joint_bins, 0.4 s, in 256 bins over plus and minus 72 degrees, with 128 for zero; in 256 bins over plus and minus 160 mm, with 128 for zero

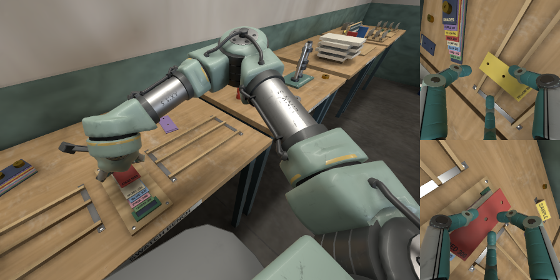R joints 107 18 -105 120 -146 91 -45, 517 -4 86, 60 11 -79, 51 -82 27, 41, tips 0 -31 146, 19 11 144, -26 19 146. L joints 120 68 -118 133 -137 88 -69, 467 333 79, 50 7 -87, -30 -92 -24, 72, tips 0 44 146, 38 -22 146, -38 -22 147. Torso joints 222. Base. Camera 96 -42 465, 63 -40 -67, -53 -85 0

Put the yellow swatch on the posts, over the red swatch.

127 128 127 128 127 128 129 47 128 128 128 128 128 128 128 128 128 122 128 126 128 122 124 133 129 128 128 128 128 128 128 128 128 128 128 128 128 128
